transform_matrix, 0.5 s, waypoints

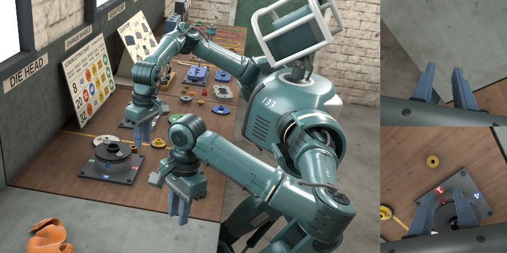R 466 18 135, 0 0 -100, 62 78 0, 29. L 394 371 151, 1 1 -100, 52 -85 -1, 25. Base. Camera 511 1096 760, -15 -87 -47, -99 12 9
right matrix: -0.784 0.621 -0.001 0.466 0.621 0.784 0.001 0.018 0.001 0.001 -1.000 0.135; gripper: 0.029
left matrix: 0.854 0.521 0.008 0.394 0.521 -0.854 0.011 0.371 0.013 -0.005 -1.000 0.151; gripper: 0.025
base: 0.000 0.000 0.000

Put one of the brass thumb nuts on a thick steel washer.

right matrix: -0.992 0.129 -0.003 0.425 0.129 0.992 0.003 0.031 0.004 0.003 -1.000 0.074
